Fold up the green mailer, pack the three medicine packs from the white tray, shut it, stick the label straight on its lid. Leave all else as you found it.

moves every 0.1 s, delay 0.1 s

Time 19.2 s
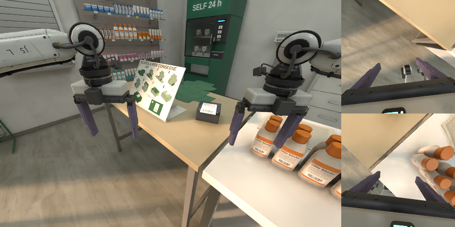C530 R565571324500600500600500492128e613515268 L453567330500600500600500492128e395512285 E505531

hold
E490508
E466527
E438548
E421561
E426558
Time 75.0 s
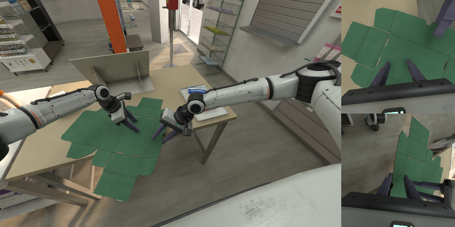C548 R481628328446584496417447515041e585542318 L453637352532594512534500406060e407550277 E483548

R489495520500500497500
R494498525499500495500
R497499527499500494500
R497500527500500494500
R497501527499500493500
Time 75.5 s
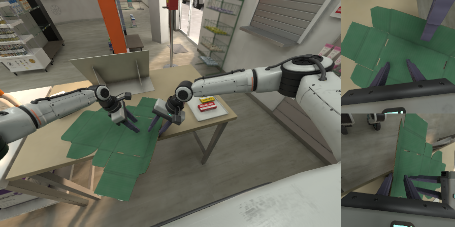C548 R479627338453588494412455516041e576542320 L453637352532594512534500406060e408550277 E483548

R497501527499500492500
R497501527499500491500e468495505
R497502526499500490500
R496505523498500486500
R496508519498500483495
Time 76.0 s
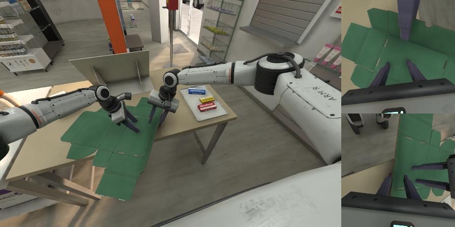C548 R478629352470595491406472517041e557541322 L453638352532594512534501406059e408550277 E483548

R499512512498500483500
R502515506498500484489
R503515502498500488500
R502512501499500493500
R501508501
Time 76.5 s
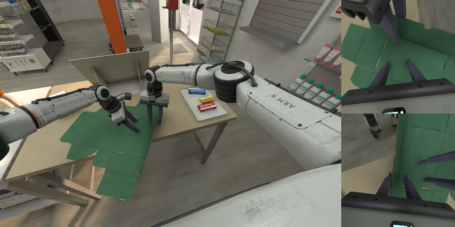C548 R479635356497599486402500518030e535546318 L453638352532594512534501406059e408550277 E483548

R499505500500500499470
hold
R501502500
hold
hold
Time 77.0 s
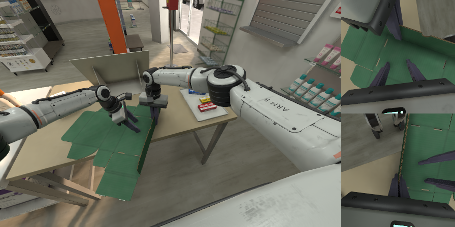C548 R478636356497599486401499517002e534547318 L454638352533594512534500406060e408550277 E483548

hold
L499494498
R504502500 L498481496499498501480
R505500493500504498500 L494479490498490501500
R506499485500508499500 L488488480496483501500
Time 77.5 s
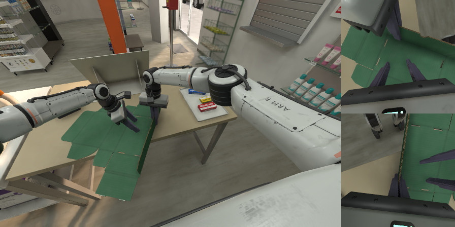C548 R479636354497599486402500520002e537546318 L453632349531594513540499408060e403546275 E483548

R509499475500512499500e529486509 L485493475495479500500
R512500468500515499500e533482508 L485494475495478500500e477481485
R513501465500517499500e532484505 L486494476495479501500
R512500464499517499500e525485503 L487494477494479501500
R511501463499517499500 L486496478494478501500
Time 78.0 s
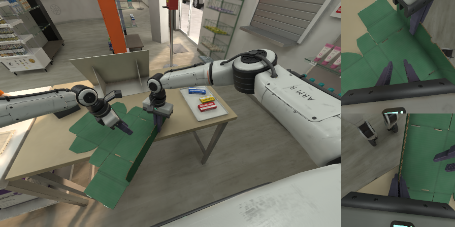C548 R484635340493599488410499544002e554537322 L445628337524596516570494429040e391536267 E483548

R510500464499517499500 L487496479494478500500
R509500464499517499500 L489496480495479500500
R508501465499517499500 L489496482495479501500
R505501468499517498500 L490497484494478501500
R503501473499518498500e499492500 L491497485494478501500
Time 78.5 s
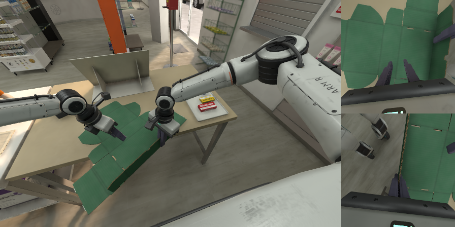C548 R489635318489599491432499574002e562532322 L438626325516598515594489469040e385531261 E483548

R500500480499518499500e495492499 L493498487495479501500
R496501487499518499500e492495500 L494498489495479501500e500492498
R492501495499518499500 L494499491494478501500
R489500503499517499500 L496497495495478501500
R490502506499514499500 L497500495495479501500
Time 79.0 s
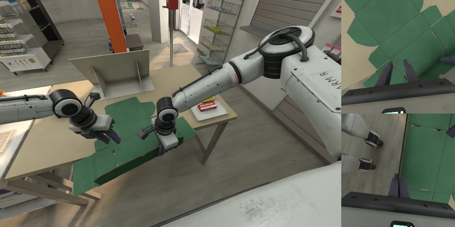C548 R486635313487599495458500591002e559529322 L435624320509599511599490507040e385526260 E483548

R491502507499510499500 L498499497495481500500
R495502504500506499500 L500500499497488500500
R499501501 L500500500
hold
L500500500500500500500
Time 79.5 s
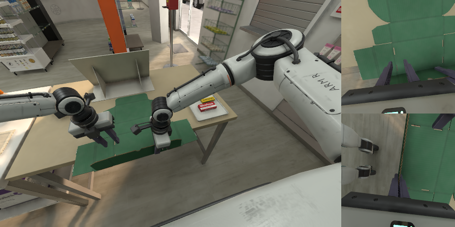C548 R483635315487599496470500595002e557530322 L435624319507599508595491530040e386526261 E483548

hold
hold
L507504503
L510507508501500499486
R500501501499500500500 L492503513504500497500e496501496
R500500501499500501500 L468495517506501496472
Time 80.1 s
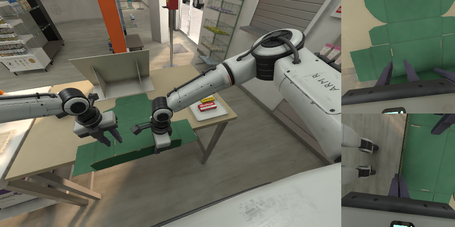C548 R483635315486599495469500595002e557530322 L433625323509599511595488529021e387527262 E483548

R500498500499500503500 L455491519507501495500
R500497499498500504500 L453492520508501494488
R500496499498500506500 L455494520508501493500
R500496500498500506500 L456497520508501493500
R500496500497500505500 L459507522508501492500
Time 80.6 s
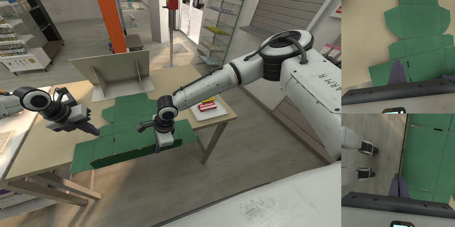C548 R484634315480598494469499595002e563531322 L410622333521595524593474525000e377533249 E483548

R500498500497500504500 L466519523508502490500
R500500499 L483532516506502489500
R500501499499500502500 L501538507505502490500e506530506
L513526505e506517506
R500501499499500501500 L518508506501500499500
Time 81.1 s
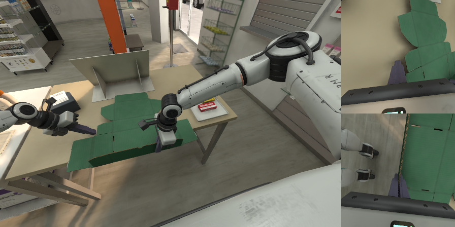C548 R484633315477597493469500595002e566531322 L405637341537587532588456519000e378548250 E483548

R499504499500500498500 L514499504
R499507499501500495500 L508498502500501499500
R498507499501500494500 L505498502
R498506499501500494500 L507498502501500499500
L513492503
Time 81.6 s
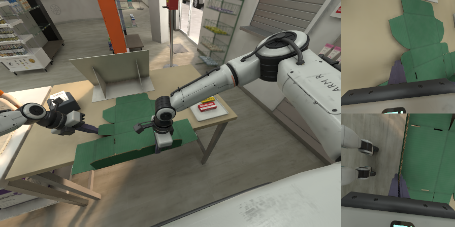C548 R484635315486599496470500595002e558531322 L409636342538587532587455518000e379548251 E483548

R499502500500499499500 L520487505500500500500
L524485506499500503500
L523486507498499506500
R500501500 L522489507497498508500e512476519
L523493508496498510500e518476524
